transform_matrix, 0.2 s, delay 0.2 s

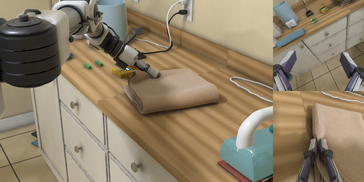R 759 -305 888, 19 -78 -59, -79 -49 38, 8. L 618 345 1035, 48 -75 -45, -87 -35 -35, 96. Camera -529 -608 1428, 88 25 -42, 26 -96 -2
right matrix: 0.586 -0.786 0.195 0.759 -0.393 -0.486 -0.781 -0.305 0.709 0.381 -0.594 0.888; gripper: 0.008
left matrix: -0.109 -0.870 0.481 0.618 -0.557 -0.348 -0.754 0.345 0.823 -0.350 -0.446 1.035; gripper: 0.096

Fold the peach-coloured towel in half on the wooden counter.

right matrix: 0.584 -0.790 0.186 0.768 -0.397 -0.478 -0.783 -0.301 0.708 0.383 -0.593 0.892; gripper: 0.037
left matrix: -0.109 -0.870 0.481 0.619 -0.558 -0.347 -0.754 0.345 0.823 -0.351 -0.447 1.035
